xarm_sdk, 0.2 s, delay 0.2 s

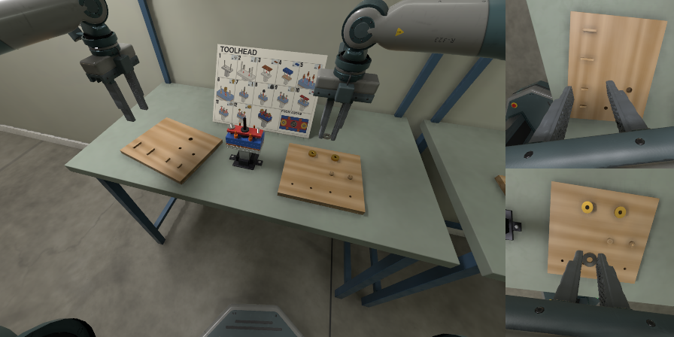R 588 -194 1030, -1 -1 -100, -24 -97 1, 22. L 656 373 1046, 0 0 -100, 97 -24 0, 52. Base. Head 2 49. Camera 134 3 1400, 65 2 -76, 3 -100 0
right.set_servo_cartesian([588.4, -193.8, 1029.5, 179.4, 0.4, -13.9])
right.set_gripper_position(146)
left.set_servo_cartesian([655.7, 372.5, 1046.5, -179.9, 0.2, 76.1])
left.set_gripper_position(347)
base.move(0.0, 0.0, 0.0)
head.move(1.9, 49.0)

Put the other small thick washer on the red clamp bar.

right.set_servo_cartesian([615.8, -78.7, 1030.3, 179.8, 0.2, -13.9])
right.set_gripper_position(0)
left.set_servo_cartesian([655.6, 372.7, 1046.5, -179.9, 0.2, 76.1])
